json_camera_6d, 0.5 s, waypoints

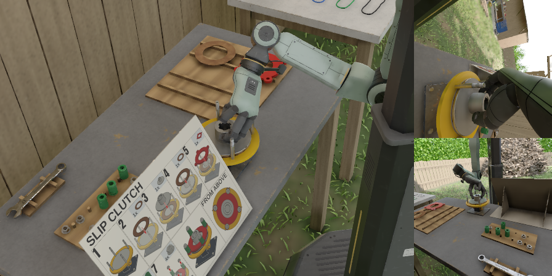R 51 -25 1509, -54 64 54, 8 68 -72, 47, tips 20 22 149, 31 89 150, 8 88 150, -13 52 67. Base. Camera 1149, -6 -72 -69
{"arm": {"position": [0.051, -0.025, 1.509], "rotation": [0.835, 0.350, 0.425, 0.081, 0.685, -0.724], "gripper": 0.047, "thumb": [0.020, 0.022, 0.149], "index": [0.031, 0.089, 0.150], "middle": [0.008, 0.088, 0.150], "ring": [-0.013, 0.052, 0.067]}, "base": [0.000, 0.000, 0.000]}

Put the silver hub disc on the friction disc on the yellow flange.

{"arm": {"position": [0.051, -0.025, 1.509], "rotation": [0.836, 0.349, 0.424, 0.081, 0.685, -0.724], "gripper": 0.063, "thumb": [0.019, 0.013, 0.148], "index": [0.030, 0.099, 0.149], "middle": [0.008, 0.098, 0.149], "ring": [-0.013, 0.050, 0.072]}, "base": [0.000, 0.000, 0.000]}
